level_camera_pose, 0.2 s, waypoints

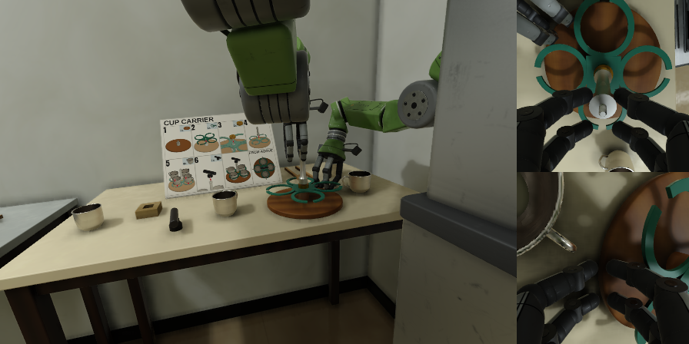R 193 258 739, -33 89 -31, -64 -46 -62, 7, tips 18 -12 146, 18 11 146, -18 11 147, -18 -11 147. L 93 135 659, 0 100 0, -3 0 -100, 19, tips 19 17 147, 18 -18 147, -18 -17 147, -18 18 146. Base. Camera 1080, -2 26 97, 100 8 0
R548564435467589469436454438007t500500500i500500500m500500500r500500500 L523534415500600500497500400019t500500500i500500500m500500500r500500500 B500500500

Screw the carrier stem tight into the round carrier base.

R548565434467589469436455438000i500496498r500500499 L524534413500600500534500406010t500496500i500505500m500505500r500496500
